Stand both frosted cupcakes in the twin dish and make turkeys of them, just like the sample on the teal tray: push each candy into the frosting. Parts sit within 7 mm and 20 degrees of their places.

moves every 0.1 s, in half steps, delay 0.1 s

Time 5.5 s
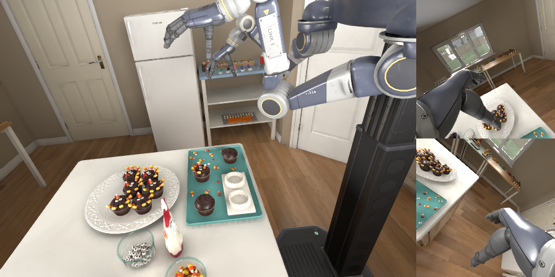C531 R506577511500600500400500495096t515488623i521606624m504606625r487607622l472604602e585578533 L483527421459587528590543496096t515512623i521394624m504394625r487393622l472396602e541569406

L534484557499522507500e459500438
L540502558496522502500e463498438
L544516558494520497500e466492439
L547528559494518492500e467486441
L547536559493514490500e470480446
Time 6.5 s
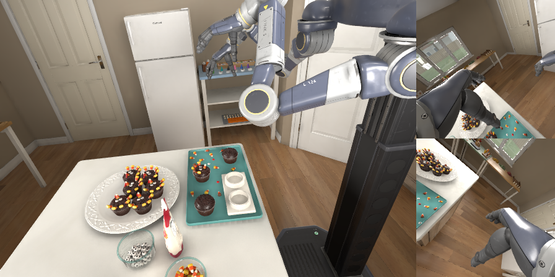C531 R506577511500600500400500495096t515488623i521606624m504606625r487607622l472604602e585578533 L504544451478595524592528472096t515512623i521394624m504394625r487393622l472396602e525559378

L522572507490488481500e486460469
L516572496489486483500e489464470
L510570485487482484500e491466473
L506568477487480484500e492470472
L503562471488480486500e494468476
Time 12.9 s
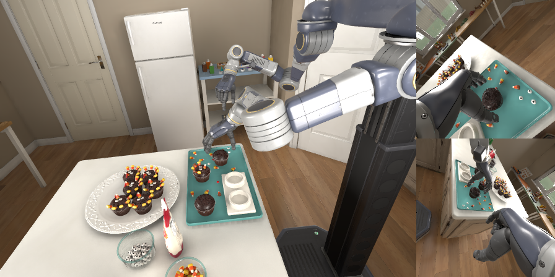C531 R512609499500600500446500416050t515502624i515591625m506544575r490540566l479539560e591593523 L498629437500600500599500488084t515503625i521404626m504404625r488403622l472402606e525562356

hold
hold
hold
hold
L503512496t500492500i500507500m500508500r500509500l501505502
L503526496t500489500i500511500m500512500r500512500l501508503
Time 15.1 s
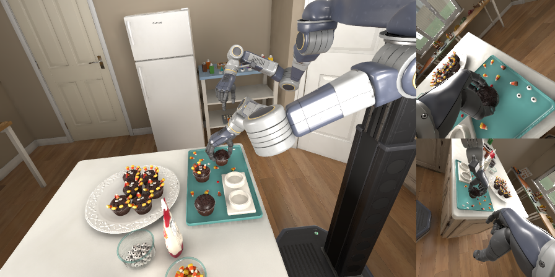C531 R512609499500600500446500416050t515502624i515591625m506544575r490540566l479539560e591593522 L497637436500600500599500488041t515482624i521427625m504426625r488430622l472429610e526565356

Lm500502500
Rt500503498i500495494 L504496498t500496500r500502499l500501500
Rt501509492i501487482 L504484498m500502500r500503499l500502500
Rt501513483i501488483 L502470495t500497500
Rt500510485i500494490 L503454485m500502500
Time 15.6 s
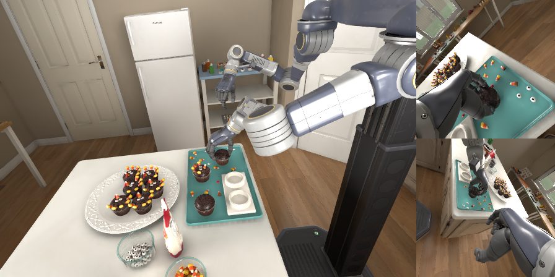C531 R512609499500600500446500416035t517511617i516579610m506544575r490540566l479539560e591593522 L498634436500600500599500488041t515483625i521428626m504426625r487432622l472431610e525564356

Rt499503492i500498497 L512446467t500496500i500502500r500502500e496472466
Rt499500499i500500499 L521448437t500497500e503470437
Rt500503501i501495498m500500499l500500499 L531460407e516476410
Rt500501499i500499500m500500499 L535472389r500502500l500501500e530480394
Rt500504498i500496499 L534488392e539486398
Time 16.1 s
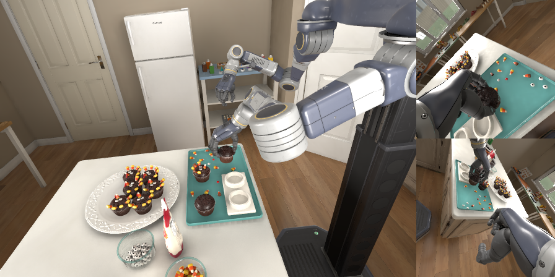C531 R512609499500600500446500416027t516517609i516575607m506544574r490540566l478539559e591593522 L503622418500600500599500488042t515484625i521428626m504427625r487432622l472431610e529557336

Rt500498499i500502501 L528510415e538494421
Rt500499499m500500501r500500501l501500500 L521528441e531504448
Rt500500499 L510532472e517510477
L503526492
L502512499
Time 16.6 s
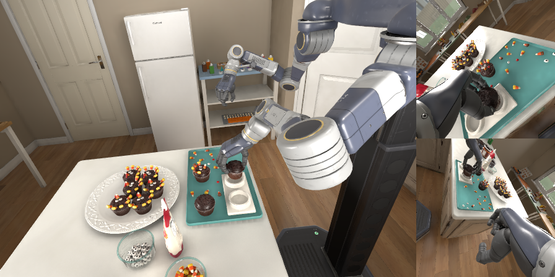C531 R512609499500600500446500416028t516517607i516577608m506544575r490540566l479539559e591593522 L508628404500600500599500488042t515484625i521428626m504427625r487433622l472432610e536558324

hold
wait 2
L502500499
hold
hold
L501502497
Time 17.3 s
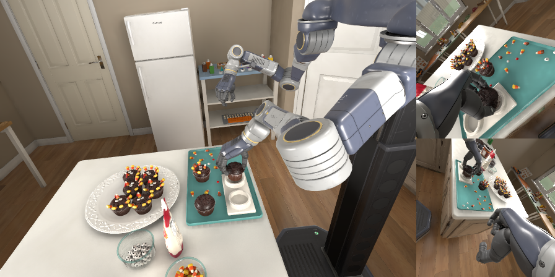C531 R512609499500600500446500416027t516518606i516577608m506544575r490540566l479539559e591593522 L508628404500600500599500488042t515484625i521428626m504427625r487433622l472432610e536559324

L500504496
L500510496500504500500
L503516496500510500500
L504518498501520502500
L502516499501528502500
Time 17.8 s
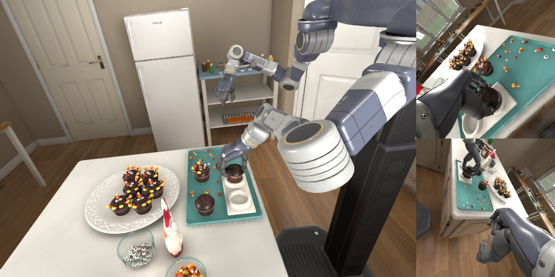C531 R512609499500600500446500416027t516518606i516577608m506544575r490540566l479539559e591593522 L507631404500600500598500482042t515484625i521428626m504427625r487433622l472432610e537559322

L502512499500540500500e503466480
L504510500500554500500e501448479
L504506500500564500500e498432483
L504504500500570500500
L506504499500572500500e475394526
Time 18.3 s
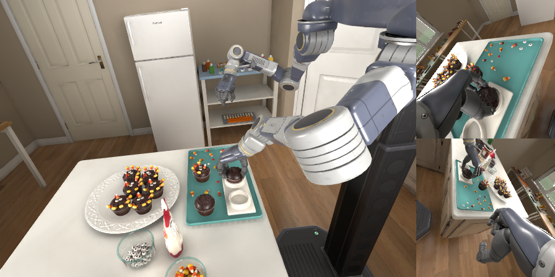C531 R512609499500600500446500416027t516518606i516577608m506544575r490540566l479539559e591593522 L508634404500600500579500439042t516484625i521428626m504427625r487433622l472432610e536544319

L506502499502568499500
L502496499503554501500
L502492499503538501500
L504496498500520500500
L504498498500508500500
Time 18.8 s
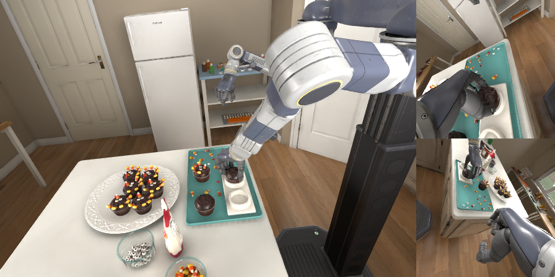C531 R512609499500600500446500416027t516518606i516577608m506544575r490540566l479539559e590593523 L508634404500600500540500408042t516484625i521428626m504427625r487433622l472432610e530522333

hold
hold
L502500499
hold
hold
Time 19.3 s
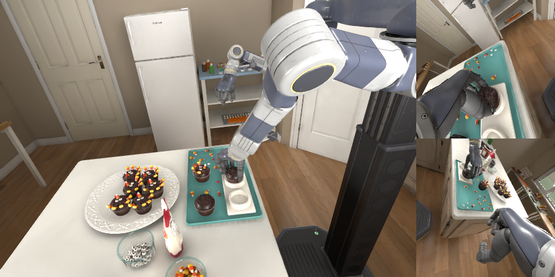C531 R512609499500600500446500416027t516518606i516577608m506544575r490540566l479539559e591593522 L508634404500600500539500408042t516484625i521428626m504427625r487433622l472432610e530522334

L502502499
hold
L502500499
hold
hold
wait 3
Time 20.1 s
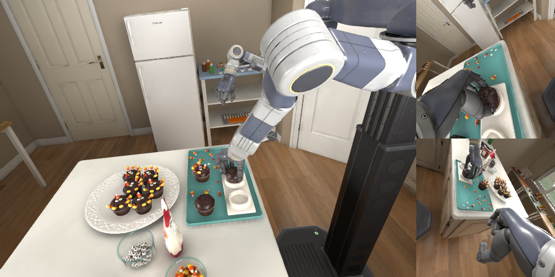C531 R512609499500600500446500416027t516518606i516577608m506544575r490540566l479539559e591593522 L508634405500600500539500408042t516484625i521428626m504427625r487433622l472432610e530522334

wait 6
Ri500498500
Rt502510500i501490500 Lt499499500i500498500m500498500r500497500l500496500
Rt502512500i501488500 L502498499t499508501i500488501m500488501r500485501l500486501
Rt500504499i500497499m500500499r500501499 Lt499516500i500479500m500480500r500475500l500477499
Rt500495500i500501500r500501500 Lt500517499i500480499m500480499r501479500l499478497
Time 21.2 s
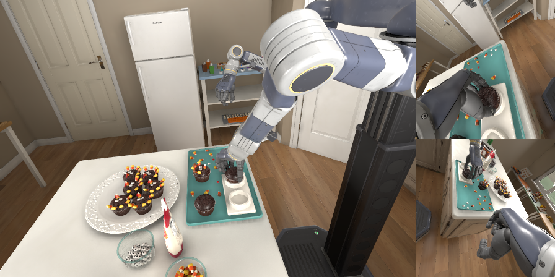C531 R512609499500600500446500416013t517527606i517567608m506544574r490540566l479539559e591593522 L508634405500600500539500408060t515491626i521417627m504417626r487420623l472419611e530522334

Rt500501500i500497500 Lt500513499m500487499r501484499l501487496
Rt500502500i501494499r500500499 Lt500506499r500492499l500492497
Rt500498500i500499500m500500501r500499500 Li500498500
Rt500503500i500498500
Ll500498499
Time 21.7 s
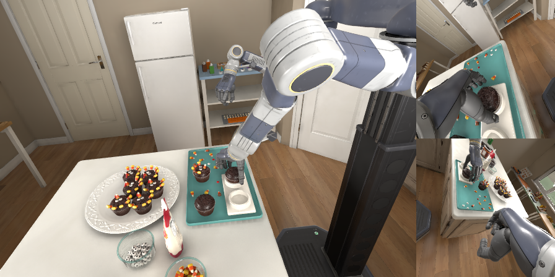C531 R512609499500600500446500416016t517524607i517566608m506544574r490540566l479539559e591593522 L508634405500600500539500408085t515503624i521404625m504404625r487404622l472403606e530522334

Ri500498500
Rr500501500
Rt501507497i502492497m500500498r500501498l500500499
Rt500501500i500499500m500500499r500501500l500500501
Rt500499500i499501500m500500501
Rt500498501i499504501m500500501r500500501l500500501
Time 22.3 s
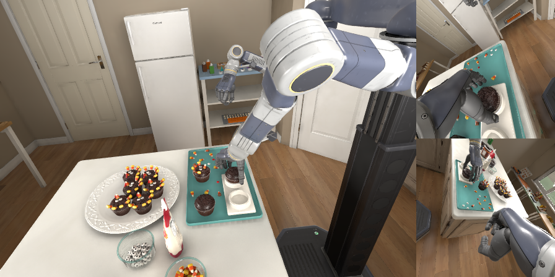C531 R512609499500600500446500416006t517532606i518561607m506544573r490540565l479539559e591593522 L508634405500600500539500408085t515503624i521404625m504404625r487403622l472403606e530522334

hold
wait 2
L504498498
L504496498
hold
hold
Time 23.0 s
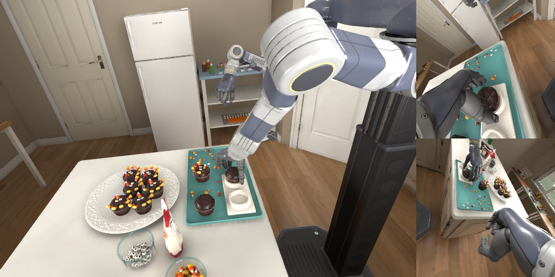C531 R512609499500600500446500416009t517530606i518564607m506544574r490540566l479539560e591593522 L508633405500600500539500408085t515503624i521404625m504404625r487403622l472403606e530521334

L502498499
hold
L501492497e498486510
L501482497e500474518
L502472499e503458523
L504462500e508450528
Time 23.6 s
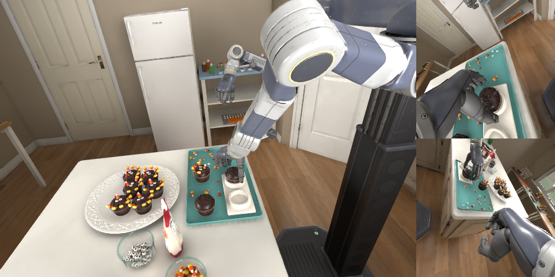C531 R512609499500600500446500416009t517530606i518564607m506544574r490540566l479539560e591593522 L508630404500600500539500408085t515503624i521404625m504404625r487403622l472403606e530516337

L510456488500488500500
L516456474500474500500e542522404
L524464451499458498500e564574356
L527472436500446500500e582600358
L525478431501438502500
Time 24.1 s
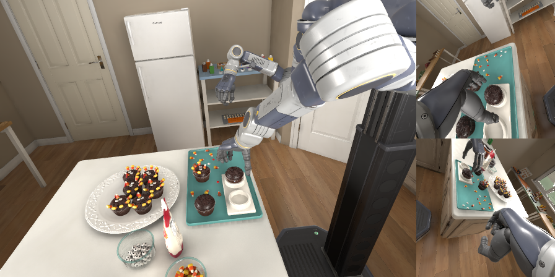C531 R512609499500600500446500416009t517530606i518564607m506544574r490540566l479539560e591593522 L512620396500600500564500423085t515503624i521404625m504404625r487403622l472403606e544526311

L526484428500436500500
L526490430500436500500
Re498500501 L528494429500436500500e570556457
L530496428499436498500e562546472
L529496426497436499500e552538479
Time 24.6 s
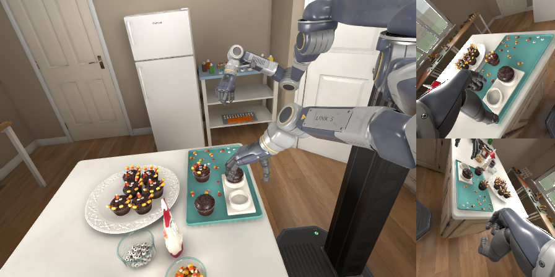C531 R512609499500600500446500416009t517530606i518564607m506544574r490540566l479539560e590593522 L519617376500600501596501474085t515503624i521404625m504404625r487403622l472403606e566544295

R502498499 L529498426497436499500e547532482
L532500427499436498500e544530488
L530500428499436498500
L526500428499438498500
L500502453498472496500
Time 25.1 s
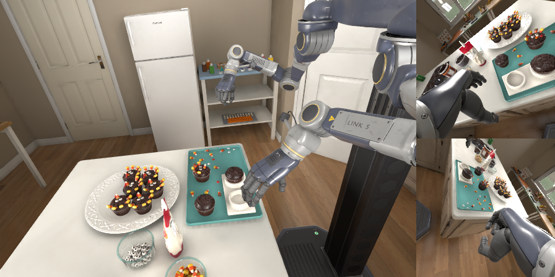C531 R512609499500600500446500416009t517530606i518564607m506544574r490540566l479539560e590593523 L526616357499600501594501533085t515503624i521404625m504404625r487403622l472403606e580553292

L464506487498522496500e503464494
L442508514497554499500e485446497
L438506528498564501500e471440501
L439506534500568500500
L440508536500568500500
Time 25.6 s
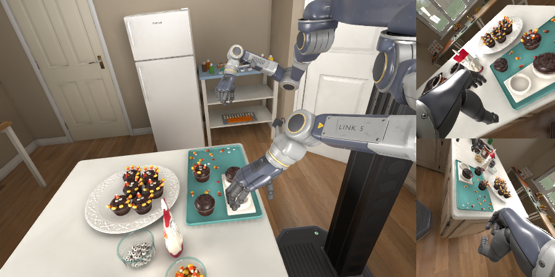C531 R512609499500600500446500416009t517530606i518564607m506544574r490540566l479539560e591592522 L512617359500600500600500493085t515503624i521404625m504404625r487403622l472403606e576540292

L440508536500568500500
L439508534501568502500
L452502525502548504500e436432542
Le473470521
L498498501501504502500
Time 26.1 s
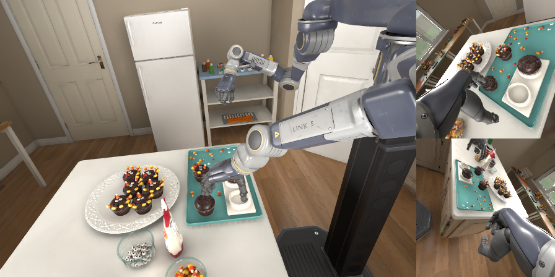C531 R511609499500600500446500416009t517530606i518564607m506544574r490540566l479539560e591593522 L499619366500600500586500449085t515503624i521404625m504404625r487403622l472403606e560524300

hold
hold
hold
hold
hold
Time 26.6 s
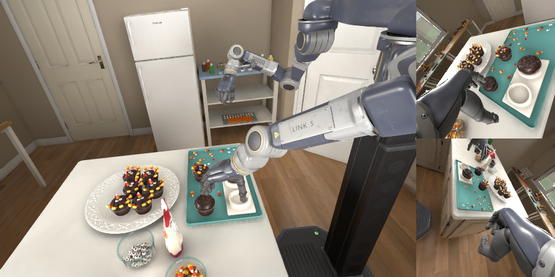C531 R512609499500600500446500416009t517530606i518564607m506544574r490540566l479539560e591593522 L499619366500600500586501449085t515503624i521404625m504404625r487403622l472403606e561524300

hold
R503500501
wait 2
L487500509500494500500
L469502518500486500500
L450508529500480500500
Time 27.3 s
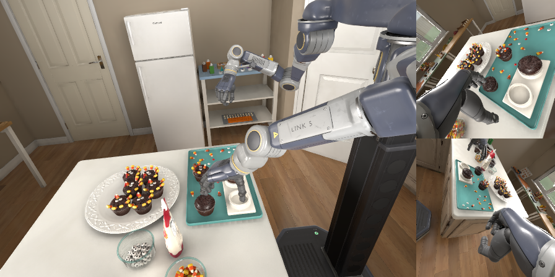C531 R512609499500600500446500416009t517530606i518564607m506544574r490540566l479539560e591593522 L497619367500600500588501452085t515503624i521404625m504404625r487403622l472403606e558527300

L437514535499474498500
L441528533499476498500
L453542527500480500500
L475542513e476546519
L495532503499496503500e489528510
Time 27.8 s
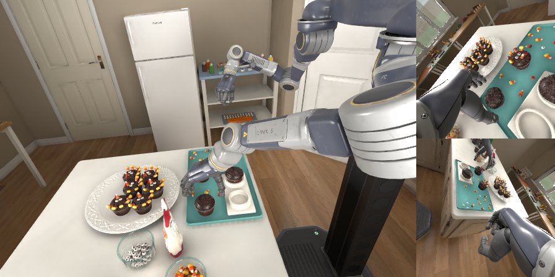C531 R512609500500600500446500416009t517530606i518564607m506544574r490540566l479539560e591593522 L482627375501600500595499470085t515503624i521404625m504404625r487403622l472403606e547542308

L504516498
hold
hold
hold
hold
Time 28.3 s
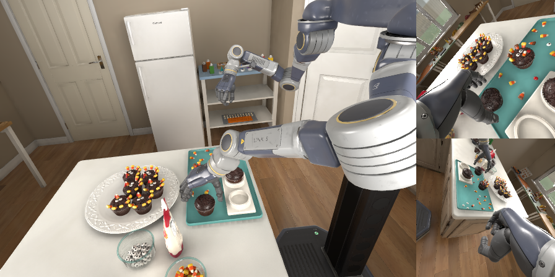C531 R512609499500600500446500416009t517530606i518564607m506544574r490540566l479539560e591593522 L482630375500600500596500471085t515503624i521404625m504404625r487403622l472403606e546544308

L501512497t500492500i500508500m500508500r500508500l500504502
L502526495t500488500i500512500m500512500r500512500l500507503
L503532496t500488500i500511500m500512500r500512500l500508503
L503528496t500489500i500511500m500512500r500512500l500511502
L504518498t500489500i500511500m500511500r500511500l500512501
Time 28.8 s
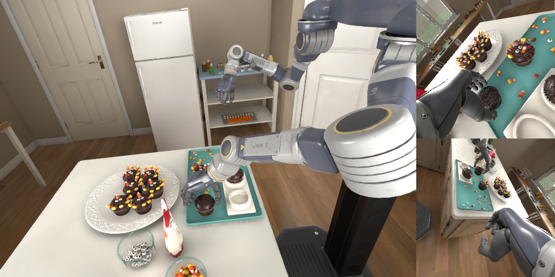C531 R512609499500600500446500416009t517530606i518564607m506544574r490540566l479539560e591593522 L482635375500600500596500471062t515492624i521415626m504415625r487415622l472410609e547549308

Lt500490500i500510500m500505500r500505500l500511500
L502502499t500497500i500505500m500505500r500504500l500503500
Lt500497500i500504500l500503500
Lt500497500m500504500
hold
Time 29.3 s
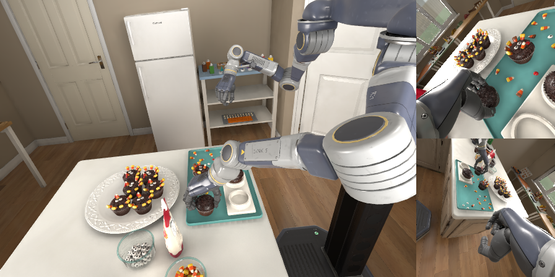C531 R512609499500600500446500416009t517530606i518564607m506544574r490540566l479539560e591593522 L482637374500600500596500471048t515487625i521424626m504423626r487424622l472422610e547550308

Lt500495500
Lt500498500i500503500r500504500l500504500
Lt500493499i500505499m500502499r500507500l500506500
Lm500503499
Lt500493499i500505499l500504500
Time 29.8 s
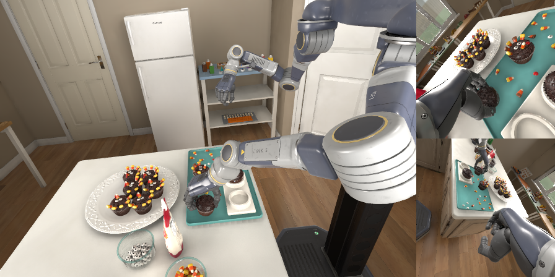C531 R512609499500600500446500416009t517530606i518564607m506544574r490540566l479539560e591593522 L482637375500600500596500471044t515485625i521426626m504425625r487429622l472427610e547550308

Lr500502500
Lt500494500m500502500r500502500
hold
Li500504500m500502500l501501500
L502496499m500502500r500502500l501502500
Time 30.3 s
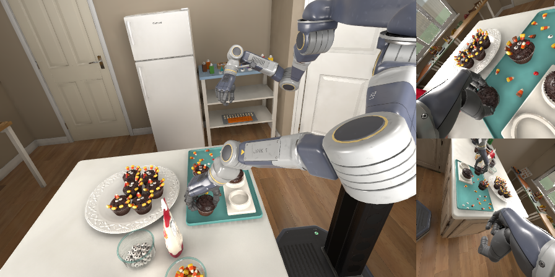C531 R512609499500600500446500416009t517530606i518564607m506544574r490540566l479539560e591593522 L482637374500600500596500471040t515482625i521428625m504427625r487432622l472430610e547550308

L502484499t500496499
L504470500m500503500r500503500l500502500
L510456502500498500500t500497500e500464496
L525448505500496500500t500497500m500502500e508464489
L555448510502490499500i500502500e518478484
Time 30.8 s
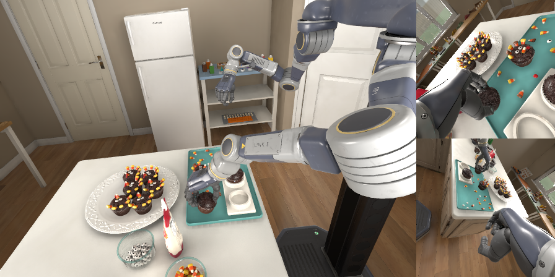C531 R512609499500600500446500416009t517530606i518564607m506544574r490540566l479539560e591593522 L483630375500600500596500471039t515483625i521429626m504429625r487434622l473433610e548544307

L582458514500486500500l500501500e526498480
L594470516500482500500r500501500e526514480
L590488516500484500500t500500499i500495500m500496500r500490500l500491500e519528488
L570514513500488500500t500501500l500491500e510538497
L538522507499492498500r500493499l500492500
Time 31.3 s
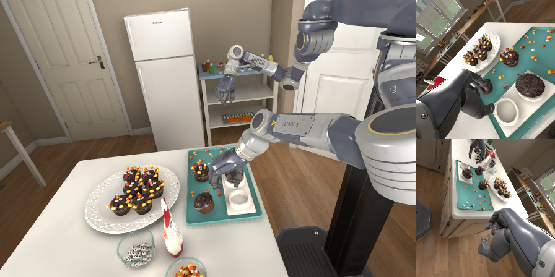C531 R512609499500600500446500416009t517530606i518564607m506544574r490540566l479539560e591593522 L504622379499600500599501485037t515480624i521429626m504428625r487431622l472429610e554548303

L513512502r500497499l500496499
L504502500
hold
hold
hold
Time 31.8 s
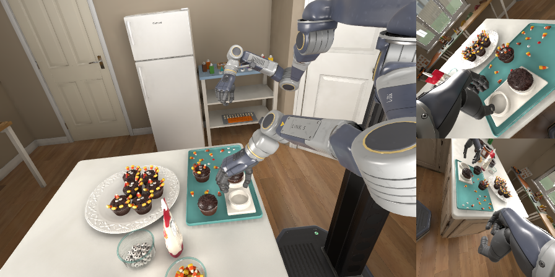C531 R512609499500600500446500416009t517530606i518564607m506544574r490540566l479539560e591593522 L507624380500600500599500487041t515481624i521426626m504425625r487425621l472423609e554550303

hold
hold
L502486499t500505500i500494500m500495500r500495500l500495500
L499470498t500513500i500486500m500486500r500486500l500487500
L487456496t500521500i500479500m500479500r500481501l500481497
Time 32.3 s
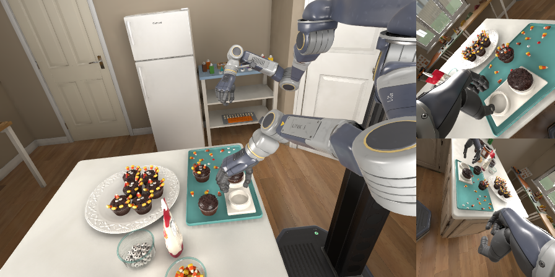C531 R512609499500600500446500416009t517530606i518564607m506544574r490540566l479539560e591593522 L507622379501600500599499487045t515483624i521423626m504423625r487423621l472420609e554548303

L467456493r500484500
L432484486r500490500e486474507
L404518480501498502500e477498517
L413546480e476518519
L441560486
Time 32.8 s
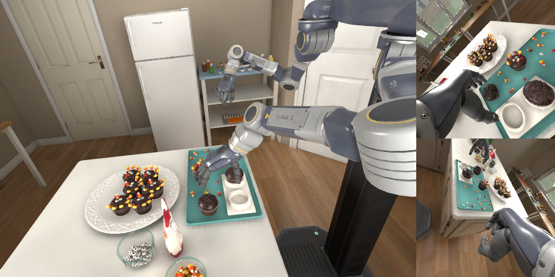C531 R512609499500600500446500416009t517530606i518564607m506544574r490540566l479539560e591593522 L491619376500600500599500488084t515503624i521404626m504404625r487403622l472403606e549544305

L471552492
L494538497
L504518500
L504506500
hold
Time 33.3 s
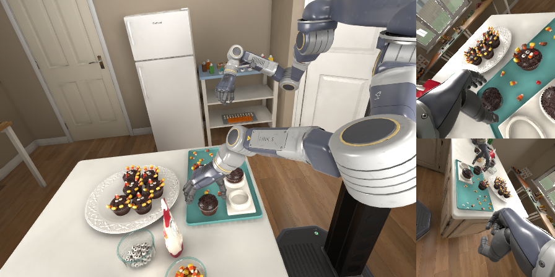C531 R512609499500600500446500416009t517530606i518564607m506544574r490540566l479539560e591593522 L485630375500600500599500488084t515503624i521404626m504404625r487403622l472403606e548551307

hold
hold
hold
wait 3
L504498498
hold
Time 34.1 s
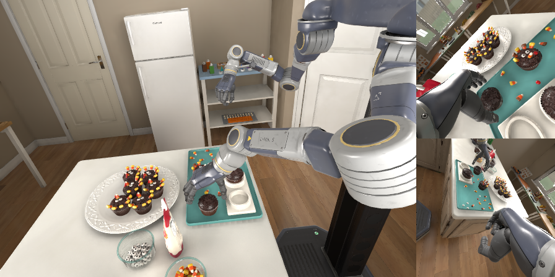C531 R512609499500600500446500416009t517530606i518564607m506544574r490540566l479539560e591593522 L485630375500600500599500488084t515503624i521404626m504404625r487403622l472403606e549551307

hold
L502498499
hold
L502500499t500496500i500503500m500504500r500504500l500512503
L501512497t500488500i500511500m500512500r500512500l500520503
L500526496i500511500m500512500
L500532496t500489500i500511500m500512500r500512500l500507501
L501530497t500489500i500511500m500512500r500512500l500502500e498518505
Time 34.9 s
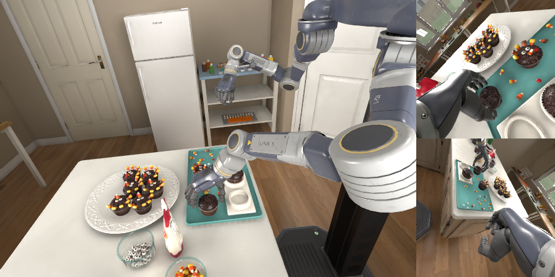C531 R512609499500600500446500416009t517530606i518564607m506544574r490540566l479539560e591593522 L485634374500600500599500488061t515491624i521415626m504416625r487415622l472422609e549554307

L504520498t500490500i500510500m500505500e497508504
L504508498t500492500i500505500m500505500r500505500
Lt500497500i500504500m500504500r500502500
L502502499t500496500
Lt500497500m500501500r500505500l500504500
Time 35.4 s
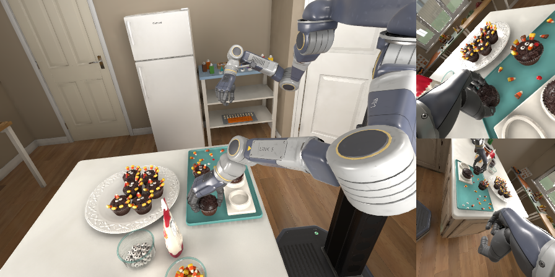C531 R512609499500600500446500416009t517530606i518564607m506544574r490540566l479539560e591593522 L485637374500600500599500488047t515485625i521423626m504424626r487424622l472423609e549555308

Lt500493499i500505499m500502499r500505500l500505500
Lr500505500
hold
Lt500494499l500501500
Lm500502500
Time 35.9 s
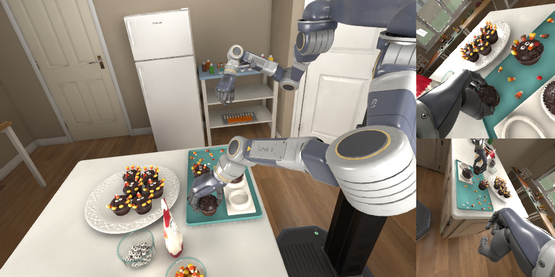C531 R512609499500600500446500416009t517530606i518564607m506544574r490540566l479539560e591593522 L485637374500600500599500488042t515482624i521425625m504424625r487429622l472428609e549555308

Ll500501500
Li499504500
Lr500502500
hold
Lt500495500m500502500l500501500
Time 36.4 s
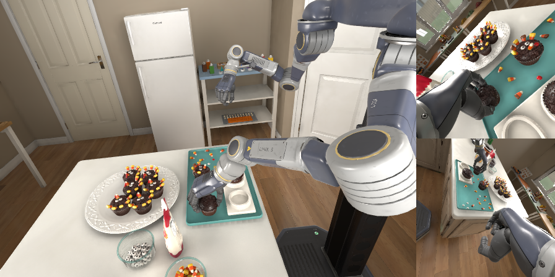C531 R512609499500600500446500416009t517530606i518564607m506544574r490540566l479539560e591593522 L485637374500600500599500488041t515481624i521426625m504425625r487430622l472428609e549555308

L502496499
L504484498t500496500
L506466499r501502500l501501500
L517448502t500497500m500502500
L540440508l500501500e509462486
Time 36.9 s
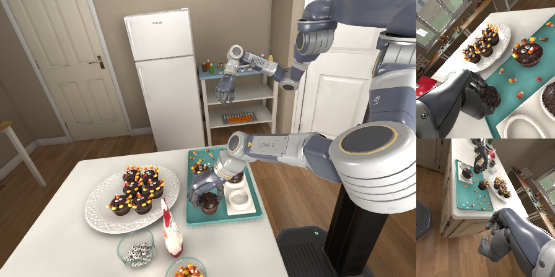C531 R512609499500600500446500416009t517530606i518564607m506544574r490540566l479539560e591593522 L486630374500600500599500488041t515482625i521427626m504425625r488431622l473430609e549551306

L576446517e518472482
L600462522l500501500e524494481
L594492521t500501500i500497500m500499500r500493499l500493500e520518487
L571518515e512528496
L538522507
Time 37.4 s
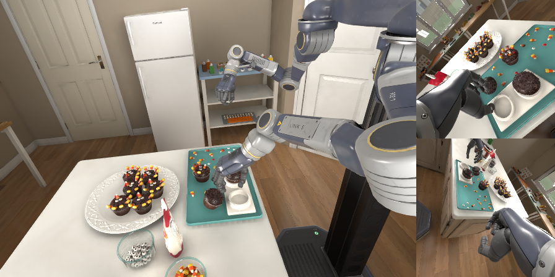C531 R512609499500600500446500416009t517530606i518564607m506544574r490540566l479539560e591593522 L507624379499600500599501488039t515480625i521427625m504426625r488428621l472425609e555551303

L510512502
hold
hold
hold
hold
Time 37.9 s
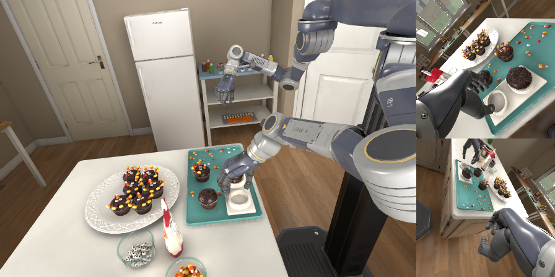C531 R512609499500600500446500416009t517530606i518564607m506544574r490540566l479539560e591593522 L508626380500600500599500488040t515481625i521426625m504426625r488425621l472423609e555552303

hold
L502500499
hold
hold
hold
